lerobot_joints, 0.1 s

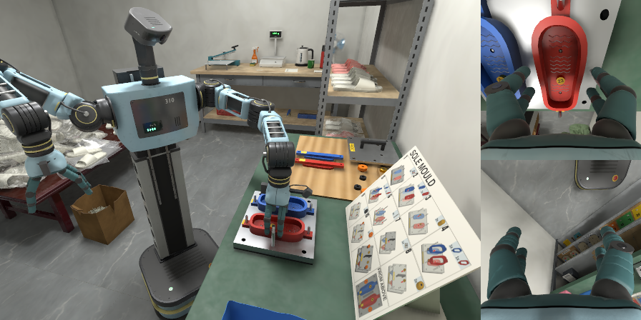R joints 25 132 -22 135 -56 71 112, 303 -361 197, 0 0 -100, 0 100 0, 112, tips 19 -66 131, 19 66 131, -19 66 131, -19 -66 131. L joints 83 18 -82 51 -99 90 -17, 608 148 72, -1 0 -100, 64 -77 0, 87, tips 19 52 131, 19 -52 131, -19 -51 131, -19 51 131. Torso joints 683. Base. Camera 1053 -256 603, -74 47 -48, 55 83 -3
{"right_j1.pos": 25.1, "right_j2.pos": 132.1, "right_j3.pos": -21.6, "right_j4.pos": 134.9, "right_j5.pos": -55.7, "right_j6.pos": 71.0, "right_j7.pos": 111.8, "right_grip.pos": 100, "right_thumb_x.pos": 18.6, "right_thumb_y.pos": -65.8, "right_thumb_z.pos": 131.2, "right_index_x.pos": 18.6, "right_index_y.pos": 65.7, "right_index_z.pos": 131.2, "right_middle_x.pos": -18.6, "right_middle_y.pos": 65.7, "right_middle_z.pos": 131.2, "right_ring_x.pos": -18.6, "right_ring_y.pos": -65.7, "right_ring_z.pos": 131.2, "left_j1.pos": 82.5, "left_j2.pos": 17.7, "left_j3.pos": -82.3, "left_j4.pos": 51.3, "left_j5.pos": -98.6, "left_j6.pos": 89.7, "left_j7.pos": -16.9, "left_grip.pos": 78, "left_thumb_x.pos": 18.5, "left_thumb_y.pos": 51.9, "left_thumb_z.pos": 130.6, "left_index_x.pos": 18.6, "left_index_y.pos": -51.8, "left_index_z.pos": 131.3, "left_middle_x.pos": -18.6, "left_middle_y.pos": -51.3, "left_middle_z.pos": 131.0, "left_ring_x.pos": -18.6, "left_ring_y.pos": 51.3, "left_ring_z.pos": 131.1, "t1.pos": 683.1, "forward.pos": 0.0, "left.pos": 0.0, "turn_left.pos": 0.0}

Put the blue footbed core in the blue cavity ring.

{"right_j1.pos": 25.2, "right_j2.pos": 132.1, "right_j3.pos": -21.6, "right_j4.pos": 135.0, "right_j5.pos": -55.7, "right_j6.pos": 71.0, "right_j7.pos": 111.8, "right_grip.pos": 100, "right_thumb_x.pos": 18.6, "right_thumb_y.pos": -65.8, "right_thumb_z.pos": 131.2, "right_index_x.pos": 18.6, "right_index_y.pos": 65.7, "right_index_z.pos": 131.2, "right_middle_x.pos": -18.6, "right_middle_y.pos": 65.7, "right_middle_z.pos": 131.2, "right_ring_x.pos": -18.6, "right_ring_y.pos": -65.7, "right_ring_z.pos": 131.2, "left_j1.pos": 83.2, "left_j2.pos": 19.2, "left_j3.pos": -82.0, "left_j4.pos": 52.7, "left_j5.pos": -98.3, "left_j6.pos": 90.6, "left_j7.pos": -17.1, "left_grip.pos": 72, "left_thumb_x.pos": 18.5, "left_thumb_y.pos": 44.9, "left_thumb_z.pos": 131.6, "left_index_x.pos": 18.6, "left_index_y.pos": -46.8, "left_index_z.pos": 131.3, "left_middle_x.pos": -18.6, "left_middle_y.pos": -45.3, "left_middle_z.pos": 131.0, "left_ring_x.pos": -18.6, "left_ring_y.pos": 45.3, "left_ring_z.pos": 131.1, "t1.pos": 683.1, "forward.pos": -0.1, "left.pos": 0.2, "turn_left.pos": 0.0}
